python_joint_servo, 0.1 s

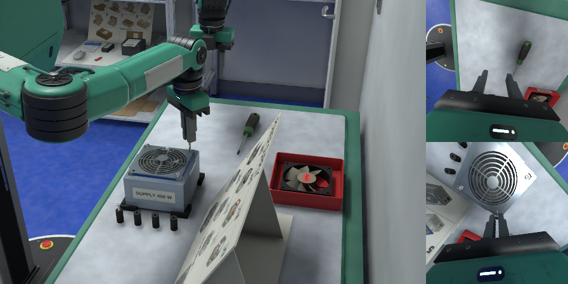R joints 89 30 -94 103 -93 85 -154, 558 -81 149, 1 0 -100, -74 68 -1, 8. L joints 94 44 -93 109 92 -89 -25, 552 185 198, 0 0 -100, 100 0 0, 42. Torso joints 677. Base. Camera 859 -1146 795, -19 84 -52, 98 22 0
right.servo_j([1.550, 0.519, -1.642, 1.801, -1.622, 1.486, -2.685])
right.gripper.move(0.008)
left.servo_j([1.638, 0.763, -1.624, 1.898, 1.612, -1.546, -0.434])
left.gripper.move(0.042)
torso.move(0.677)
base.move(0.000, 0.000, 0.000)

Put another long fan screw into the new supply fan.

right.servo_j([1.543, 0.517, -1.646, 1.801, -1.629, 1.480, -2.683])
right.gripper.move(0.000)
